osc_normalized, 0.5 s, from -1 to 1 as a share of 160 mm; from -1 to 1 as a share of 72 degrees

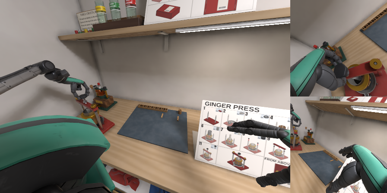R 374 1 272, -4 64 -77, 49 68 54, 96, tips 15 -12 123, 21 106 124, 4 106 125, -13 107 122, -28 104 102. L 179 728 261, 0 0 -100, -91 -41 0, 38, tips 15 -20 124, 24 -73 126, 6 -73 125, -9 -41 58, -21 -41 52. Base. Head 46 26. Camera 98 66 526, 59 64 -48, 71 -70 -5

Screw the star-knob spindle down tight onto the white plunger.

[0.000, 0.000, 0.000, 0.000, 0.000, 0.000, -1.00, 0.000, 0.000, 0.000, 0.000, 0.000, 0.000, 0.000, 0.000, 0.000, 0.000, 0.000, 0.000, 0.000, 0.000, 0.000, 0.002, 0.004, -0.003, -0.002, 0.002, -0.680, 0.52, -0.001, 0.072, 0.019, 0.005, -0.044, 0.008, 0.003, -0.038, 0.014, -0.003, -0.007, -0.008, -0.001, -0.007, -0.012, 0.000, 0.000, 0.000, 0.000, 0.000]
